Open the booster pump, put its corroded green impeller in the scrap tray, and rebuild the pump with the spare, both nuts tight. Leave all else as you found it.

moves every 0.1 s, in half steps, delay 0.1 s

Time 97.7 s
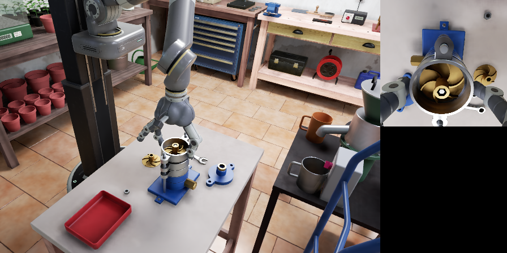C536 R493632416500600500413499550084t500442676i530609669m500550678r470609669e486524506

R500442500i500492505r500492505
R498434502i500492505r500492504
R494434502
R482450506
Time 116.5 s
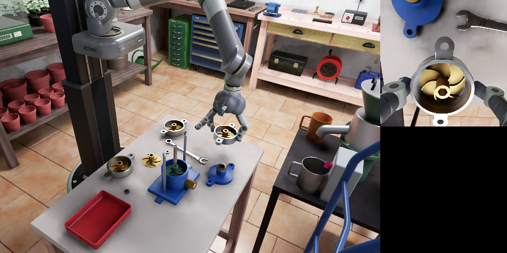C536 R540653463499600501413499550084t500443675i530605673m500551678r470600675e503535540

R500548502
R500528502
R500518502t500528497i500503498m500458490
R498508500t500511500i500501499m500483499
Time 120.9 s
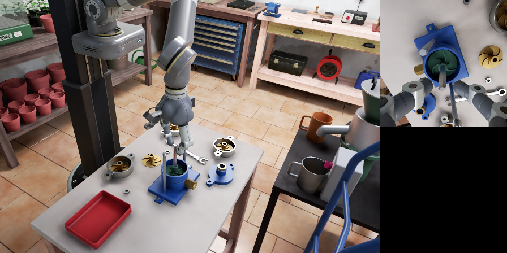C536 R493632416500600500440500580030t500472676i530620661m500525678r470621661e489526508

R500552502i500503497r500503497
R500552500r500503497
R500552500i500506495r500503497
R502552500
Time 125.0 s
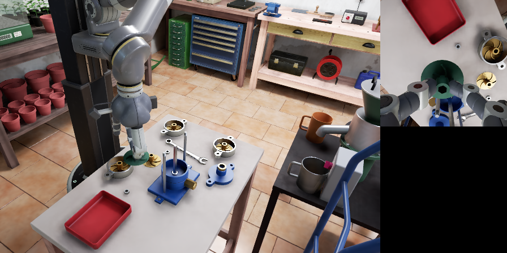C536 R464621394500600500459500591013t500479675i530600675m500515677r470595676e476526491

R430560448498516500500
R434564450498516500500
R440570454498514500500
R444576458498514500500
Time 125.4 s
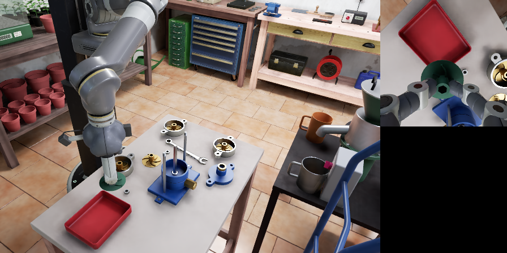C536 R449635383500600501470499595013t500479675i530600675m500515677r470595676e467538477

R456580468498514500500
R468576476498514500500
R482558486498510500500
R492536494498506500500
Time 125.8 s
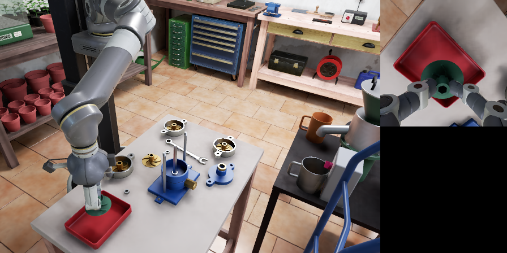C536 R440652376500600501480499598013t500479675i530600675m500515677r470595676e458551468

R498516498
hold
R502498500
hold
hold
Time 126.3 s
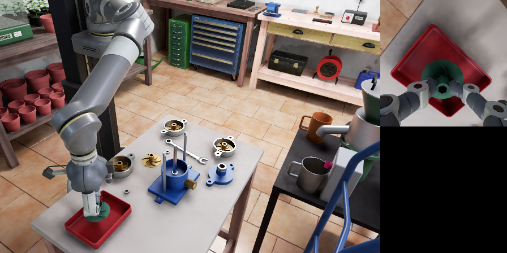C536 R440655375500600501482499598013t500479675i530600675m500515677r470595676e457555467

hold
R500508500
R502518500
R504526500
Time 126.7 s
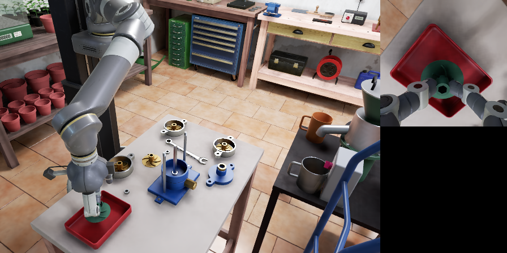C536 R440657375500600501482499598013t500479675i530600675m500515677r470595676e457555467

R504530500
R502530502
R500524502
R500516500498500498500
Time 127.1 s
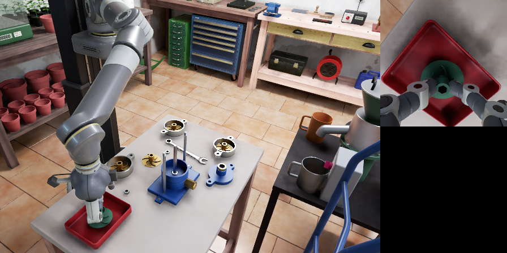C536 R441663375500600501482499598013t500479675i530600675m500515677r470595676e456559467

R500514500t500516494m500475489
Rt500505498m500491497
Rt500499500m500501500
Rt500498500m500502500
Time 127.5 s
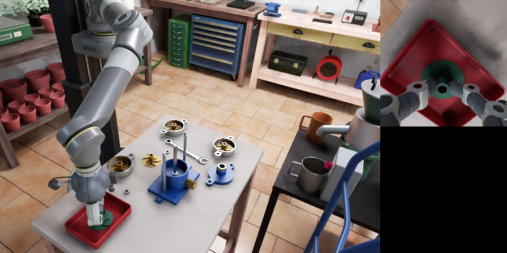C536 R441665375500600500482500598016t500478675i530600675m500517678r470595676e456561466

Rt500497500m500503500
Rt500496500m500504500
Rt500494500i500512493m500508500r500514493
Ri500518488m500506500r500520489
Rt500495500i500517488r500520488
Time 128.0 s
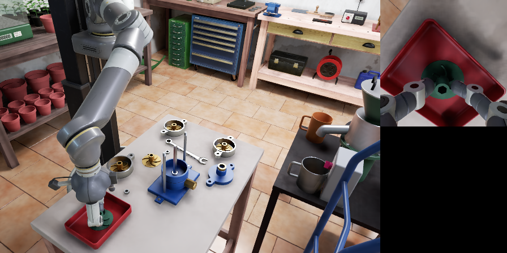C536 R441666375500600500482500598026t500473675i530606672m500523678r470602673e456561466

R500498500t500498500i500510492r500515489
R500488500r500511491
R500474500t500502500i500507495e508492504
R502462504i500506495r500505496e514484508
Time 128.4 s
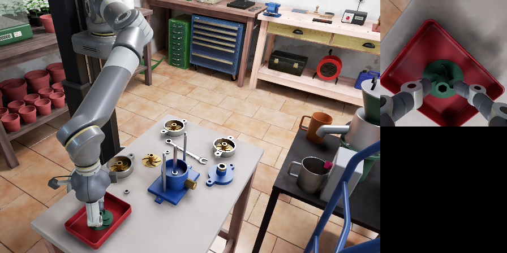C536 R441664375500600500482500598032t500470675i530615665m500525678r470621660e456560466

R504460512500498502500e518472510
R512462528500494500500i500506495
R520470546500490500500
R530476568502488502500
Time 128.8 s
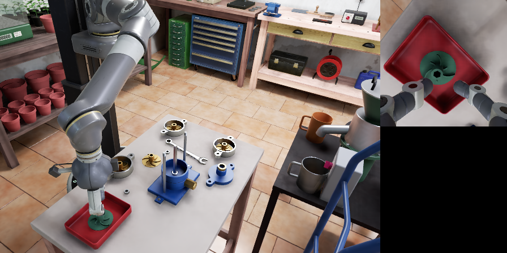C536 R442656380501600499479501598030t500472675i530622659m500525678r470625657e461554470

R538480584502486502500
R540486592500486500500
R540492596502484500500
R540494596502484502500
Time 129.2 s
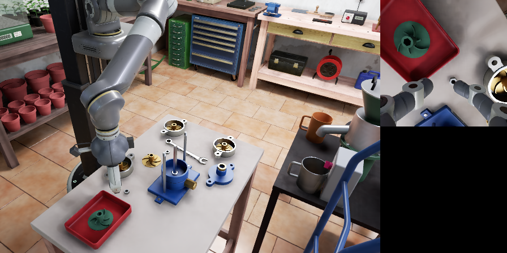C536 R450652398501600499468501595030t500472675i530624657m500525678r470625657e474541482

R542498594502484502500
R542502596502484500500
R542504596502486500500
R540508594502486500500e534476568
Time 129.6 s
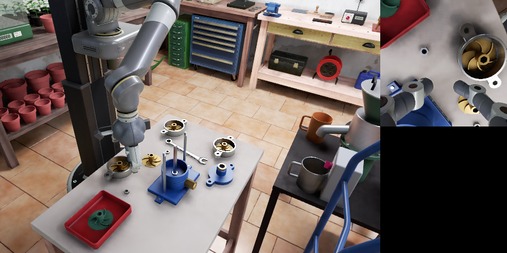C536 R459652419500600499457501590030t500472675i530624657m500525678r470625657e484531497

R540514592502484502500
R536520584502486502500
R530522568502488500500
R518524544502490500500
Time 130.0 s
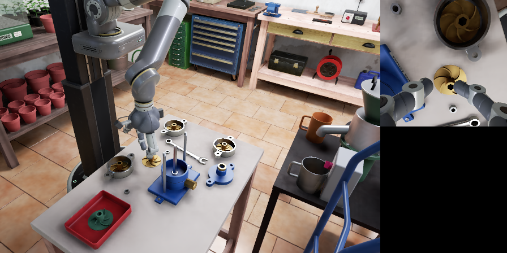C536 R468655438500600499447500585030t500472675i530624657m500525678r470625657e491526512

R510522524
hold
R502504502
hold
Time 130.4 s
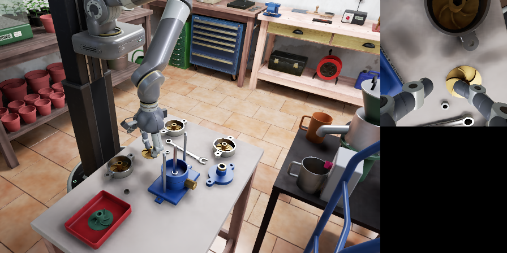C536 R470659443500600500445500583030t500472675i530624657m500525678r470625657e493526516

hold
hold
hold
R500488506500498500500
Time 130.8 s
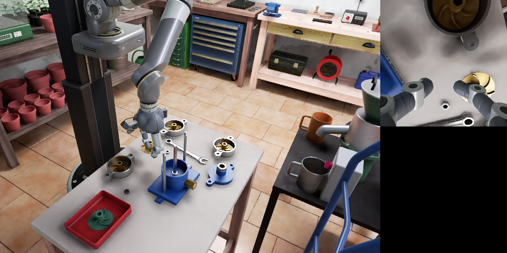C536 R470659443500600500445500583030t500472675i530624657m500525678r470625657e493527515

R500478514
R502470534500496500500
R504468554500494500500
R506478562
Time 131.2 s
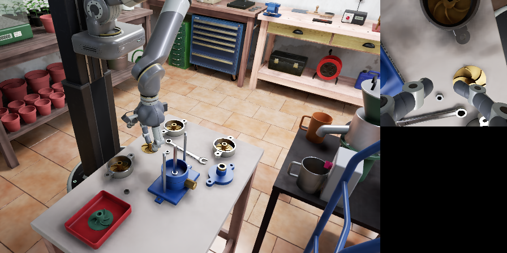C536 R470654448500600500442500582030t500472675i530624657m500525678r470625657e492522519

R506492558500496500500
R504506538
R502514520
R506514512502500498500
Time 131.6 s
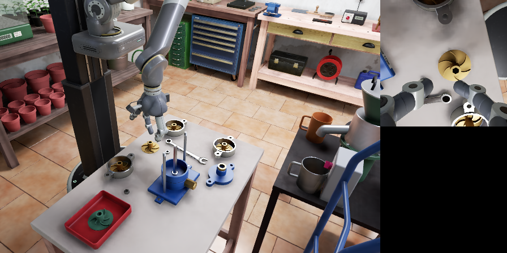C536 R471653459500600499441501580030t500472675i530624657m500525678r470625657e492516528

R512510512504498496500
R518510514504500496500
R524514518506500494500
R528516520506500492500
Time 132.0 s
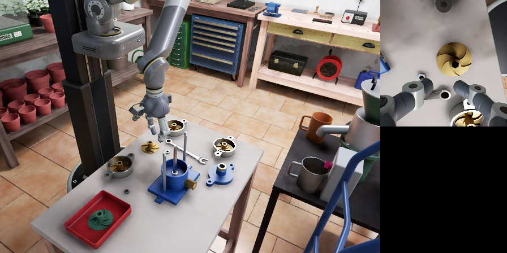C536 R475656462503600502440500580030t500472675i530624657m500525678r470625657e492517528

R526514518506500492500
R520510516504500494500
R516508512502500496500
R508504506502500498500
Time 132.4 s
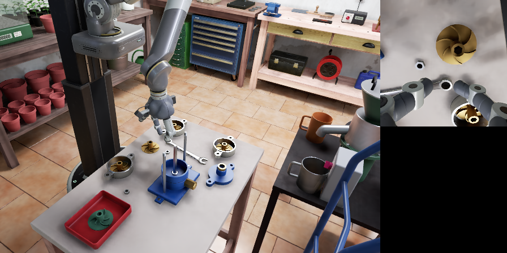C536 R480658466508600506440500580030t500472675i530624657m500525678r470625657e492518527

R502502502
hold
hold
hold
hold
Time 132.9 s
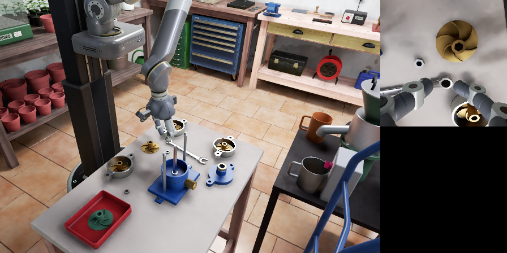C536 R480659466508599506440500580030t500472675i530624657m500525678r470625657e493518527

hold
hold
R500502500
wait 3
R492502498
